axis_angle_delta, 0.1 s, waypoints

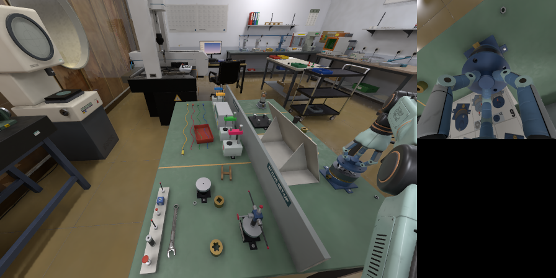R 461 -431 134, -1 0 -100, -54 84 0, 24, tips 0 -20 145, 17 10 146, -18 11 146. Base. Camera 68 206 571, 79 -3 -62, -3 -100 0

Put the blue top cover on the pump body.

position: 0.1 0.0 0.1; rotation: -0.54 -0.81 -0.22 1.0; gripper: 1.0; thumb: 0.0 2.3 -1.3; index: -3.0 -1.7 -2.2; middle: 3.0 -1.8 -2.2
base: 0.0 0.0 0.0
